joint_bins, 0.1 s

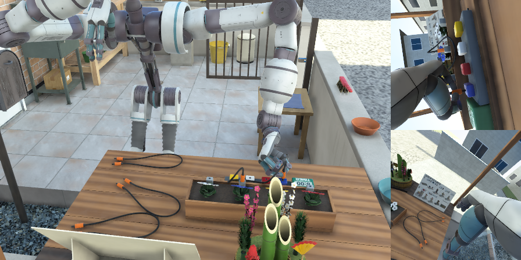R joints 120 21 -63 112 70 -114 81, 598 69 566, 1 0 -100, 100 0 1, 119, tips 21 -14 152, 30 130 154, 6 130 155. L joints -13 109 -27 108 129 49 -87, 570 710 99, 57 68 -46, -79 61 -7, 2, tips 26 -41 133, 27 -70 136, 9 -56 78. Torso joints 497. Camera 1709 598 926, -85 -17 -50, -19 98 -2

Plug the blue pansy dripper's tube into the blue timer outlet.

128 128 128 128 128 128 128 255 128 128 128 128 128 128 128 128 128 127 127 129 128 128 128 128 0 128 128 128 128 128 128 128 128 128 128
